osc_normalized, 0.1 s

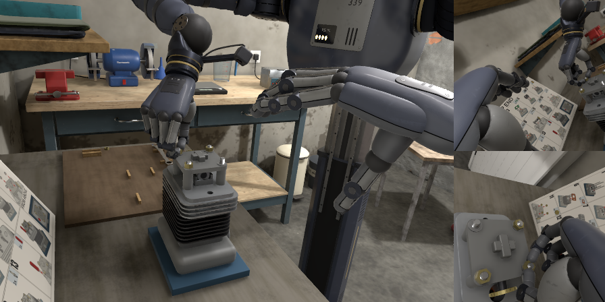R 520 -79 1054, -1 0 -100, 90 44 -1, 1, tips 18 35 106, 19 59 108, 7 44 66, -9 41 58, -21 40 53. L 594 196 1165, 3 -65 -76, -4 76 -65, 96, tips 15 12 123, 21 -106 124, 4 -107 125, -13 -107 121, -28 -103 103. Base. Camera 895 335 1286, -72 -58 -36, -65 76 7

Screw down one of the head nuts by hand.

[-0.003, -0.002, -0.001, 0.004, 0.007, -0.317, 1.00, 0.000, 0.000, 0.000, 0.000, 0.000, 0.000, 0.000, 0.000, -0.006, 0.000, 0.000, 0.000, 0.000, 0.000, 0.000, 0.000, 0.000, 0.000, 0.000, 0.000, 0.000, -1.00, 0.000, 0.000, 0.000, 0.000, 0.000, 0.000, 0.000, 0.000, 0.000, 0.000, 0.000, 0.000, 0.000, 0.000, 0.000, 0.000, 0.000, 0.000]
